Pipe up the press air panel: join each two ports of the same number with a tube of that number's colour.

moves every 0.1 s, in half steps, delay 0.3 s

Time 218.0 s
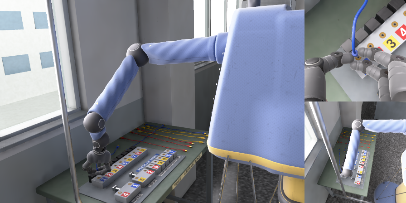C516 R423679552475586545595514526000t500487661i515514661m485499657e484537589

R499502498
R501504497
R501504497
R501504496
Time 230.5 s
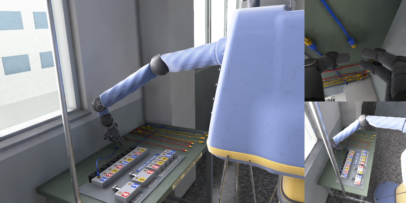C516 R433686664514584553422476558020t500478659i515521660m485521660e513555629

R501518491
R501528491499500498500
R502528493
R502522493
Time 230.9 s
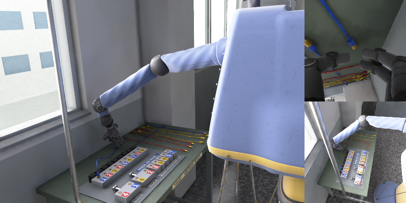C516 R433689664514584553422477558020t500478659i515521660m485521660e513557628

R503516495
R501508497
hold
Rt500499501
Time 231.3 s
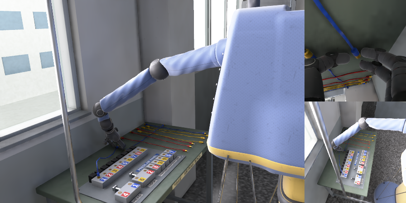C516 R434694663515584553422478558020t500479658i515521660m485521660e512561625

Ri500499500
hold
R501504497t500504501i500495500m500495500
hold
Rm500495500
Rt500503500i500495500m500495499
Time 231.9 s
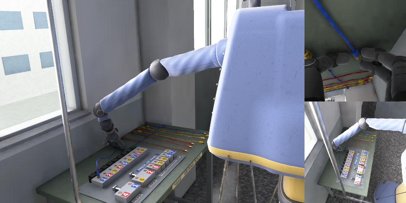C516 R433694663515584552421478558020t500479658i515521660m485520660e512561625

Rt500503500m500495500
Rt500503500m500495500
Rt500504500i500496501m500495500
Rt500504500i500496501m500495500
